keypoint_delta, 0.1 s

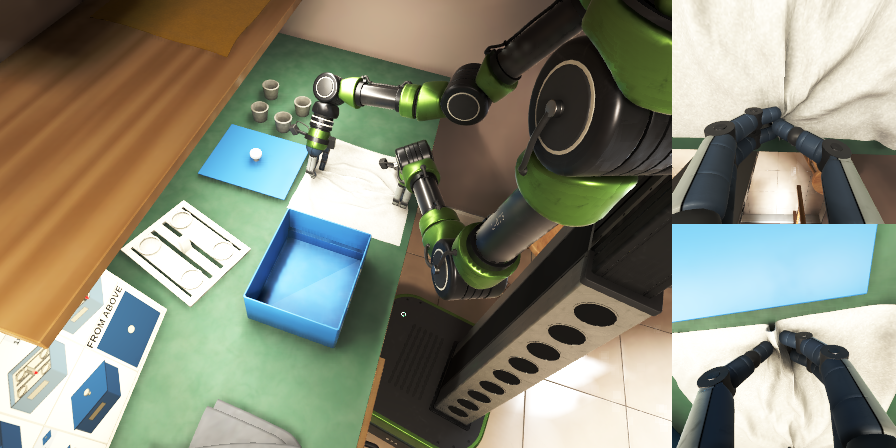R 23 917 839, 0 100 0, 35 0 94, 12, tips 0 -21 146, 12 3 147, -12 13 146. L 263 919 751, 0 100 1, 34 -1 94, 0, tips 0 -4 138, 12 -12 145, -12 -13 144. Base. Camera 934, 7 81 58, 100 -9 0

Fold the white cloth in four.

R500504499506499512498499490t500517493i500490494m500489496 L500502500500499499500499499t500490494i500516494m500511495 B500500500
